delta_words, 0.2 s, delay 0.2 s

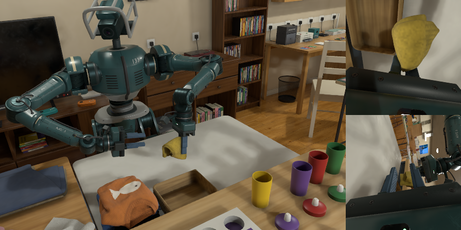R -155 572 1003, 94 14 31, 13 -99 5, 30. L 5 592 943, -6 98 -17, -37 13 92, 10. Base. Camera 1496, -2 42 91, 100 6 0

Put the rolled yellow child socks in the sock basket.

R left 24 up 12 away 14 tipaway 0 open 8 L right 14 down 2 near 58 tipnear 5 ccw 3 tipright 3 close 4 B500500500
